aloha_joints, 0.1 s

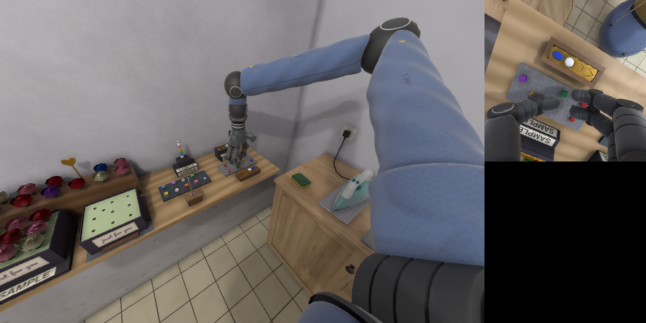R joints 123 43 -124 109 -72 19 26, 738 -291 57, 0 0 -100, -58 82 1, 16, tips 0 -20 159, 15 18 160, -15 18 160. Torso joints 621. Camera 137 -42 532, 74 -33 -59, -41 -91 0
[2.144, 0.746, -2.167, 1.894, -1.264, 0.329, 0.458, 0.10, 0.000, -0.020, 0.159, 0.015, 0.018, 0.160, -0.015, 0.018, 0.160, 0.621]

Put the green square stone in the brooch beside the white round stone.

[2.114, 0.732, -2.155, 1.870, -1.260, 0.309, 0.638, 0.10, 0.000, -0.020, 0.159, 0.015, 0.018, 0.160, -0.015, 0.018, 0.160, 0.619]
